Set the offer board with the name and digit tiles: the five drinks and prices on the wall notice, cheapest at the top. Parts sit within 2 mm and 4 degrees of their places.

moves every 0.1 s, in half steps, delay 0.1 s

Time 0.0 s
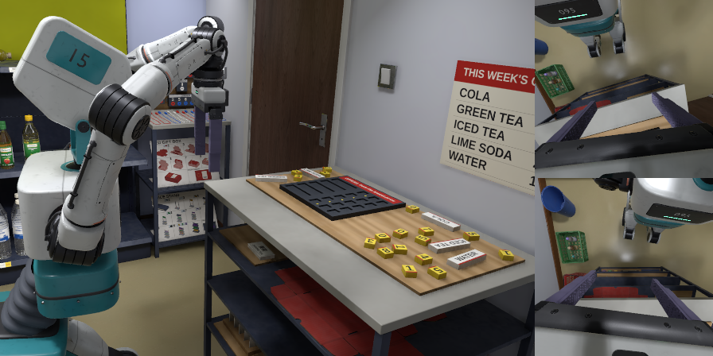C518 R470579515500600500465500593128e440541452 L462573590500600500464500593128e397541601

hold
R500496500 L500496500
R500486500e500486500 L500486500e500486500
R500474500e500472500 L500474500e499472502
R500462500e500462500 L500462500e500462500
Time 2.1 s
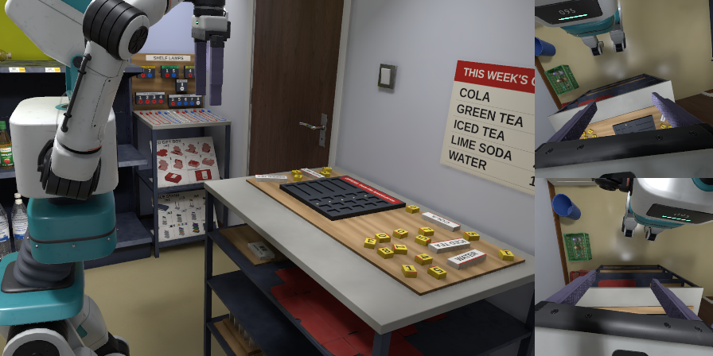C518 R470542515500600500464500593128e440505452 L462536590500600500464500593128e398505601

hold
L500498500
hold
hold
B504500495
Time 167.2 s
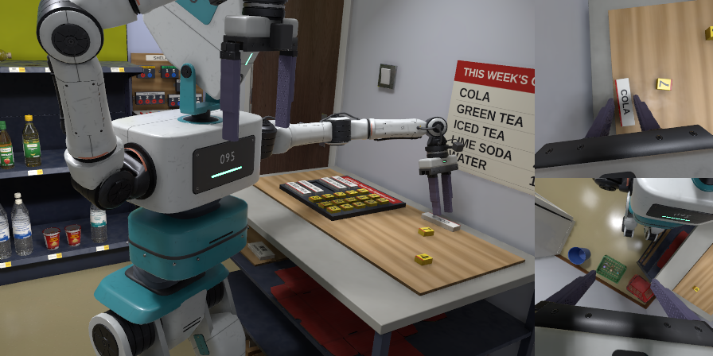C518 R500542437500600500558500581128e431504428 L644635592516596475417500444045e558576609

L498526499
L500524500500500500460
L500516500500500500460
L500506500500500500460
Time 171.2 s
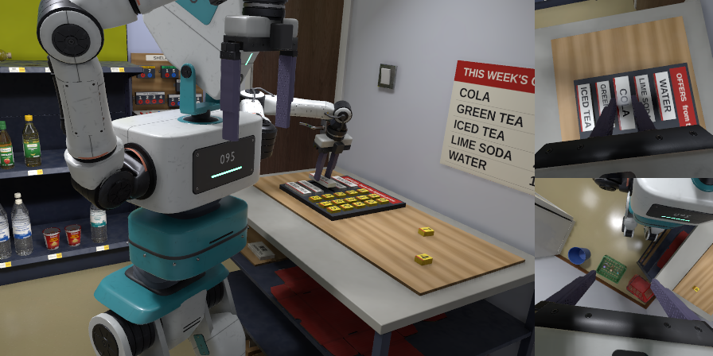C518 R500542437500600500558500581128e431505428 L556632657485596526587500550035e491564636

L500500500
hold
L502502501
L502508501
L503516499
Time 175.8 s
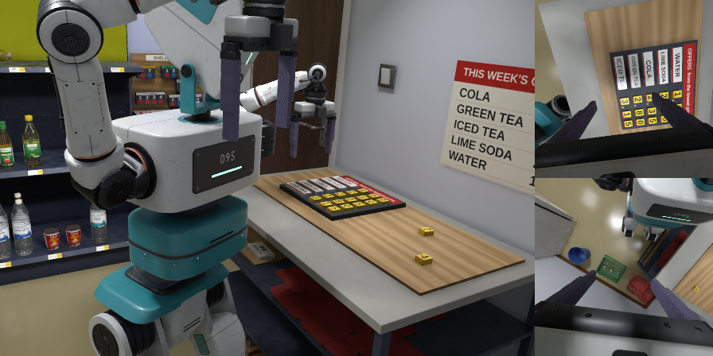C518 R500542437500600500558500581128e431504427 L542604632500600500587500549128e475569634

done
